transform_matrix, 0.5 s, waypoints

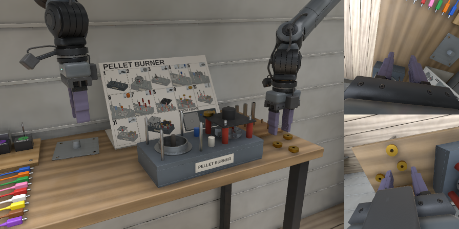R 213 -295 63, 0 0 -100, -2 100 0, 44. L 258 279 187, 0 0 -100, 99 12 0, 36. Base. Camera -367 312 373, 88 -37 -31, -40 -92 -3
right matrix: -1.000 -0.021 0.001 0.213 -0.021 1.000 -0.002 -0.295 -0.001 -0.002 -1.000 0.063; gripper: 0.044
left matrix: -0.121 0.993 0.000 0.258 0.993 0.121 -0.002 0.279 -0.002 -0.001 -1.000 0.187; gripper: 0.036
base: 0.000 0.000 0.000

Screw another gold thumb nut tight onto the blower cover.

right matrix: -1.000 -0.023 0.001 0.214 -0.023 1.000 -0.001 -0.294 -0.001 -0.001 -1.000 0.016
left matrix: -0.121 0.993 0.000 0.258 0.993 0.121 -0.002 0.279 -0.002 0.000 -1.000 0.187
